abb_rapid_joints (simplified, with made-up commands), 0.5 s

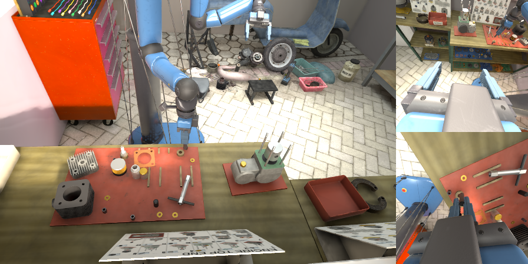R joints 35 -11 112 -2 -95 -54, 330 -402 108, 7 -9 -99, 32 -94 11, 12. L joints 30 -6 126 63 -111 -68, 408 189 307, 33 -77 -54, -92 -39 0, 94. Torso joints 804. Base. Camera 587 -961 803, -24 65 -72, 90 43 8
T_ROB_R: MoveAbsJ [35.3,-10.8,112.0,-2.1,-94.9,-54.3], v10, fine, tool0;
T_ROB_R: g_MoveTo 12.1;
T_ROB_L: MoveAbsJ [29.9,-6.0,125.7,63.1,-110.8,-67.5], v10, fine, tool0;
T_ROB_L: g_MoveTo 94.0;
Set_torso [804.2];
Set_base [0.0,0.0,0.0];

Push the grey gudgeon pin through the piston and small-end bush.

T_ROB_R: MoveAbsJ [9.7,-14.9,114.5,-26.4,-72.8,0.4], v300, fine, tool0;
T_ROB_R: g_MoveTo 0.3;
